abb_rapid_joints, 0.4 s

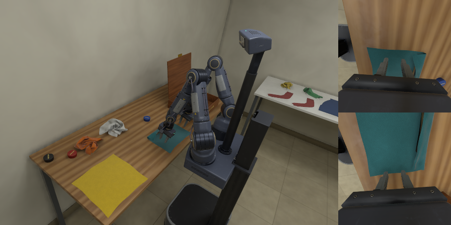R joints -26 37 -14 131 -62 16 -15, 364 -131 65, 18 0 -98, 98 -1 18, 36. L joints -51 46 -43 130 44 11 -116, 365 123 66, 18 0 -98, 98 -1 18, 36. Torso joints 592. Base. Camera -204 1045 1006, 43 -72 -55, -82 -57 11
T_ROB_R: MoveAbsJ [-26.1,37.1,-13.9,131.0,-62.0,15.6,-15.5], vmax, fine, tool0;
T_ROB_R: g_MoveTo 36.1;
T_ROB_L: MoveAbsJ [-51.4,46.5,-42.8,130.5,43.5,10.8,-115.5], vmax, fine, tool0;
T_ROB_L: g_MoveTo 36.1;
Set_torso [592.2];
Set_base [0.0,0.0,0.0];

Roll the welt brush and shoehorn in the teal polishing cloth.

T_ROB_R: MoveAbsJ [-23.9,38.9,-11.3,134.5,-59.6,15.6,-16.8], vmax, fine, tool0;
T_ROB_R: g_MoveTo 26.1;
T_ROB_L: MoveAbsJ [-50.7,48.3,-40.7,134.0,46.5,12.1,-116.8], vmax, fine, tool0;
T_ROB_L: g_MoveTo 26.3;
Set_torso [593.0];
Set_base [-0.1,-0.1,0.0];
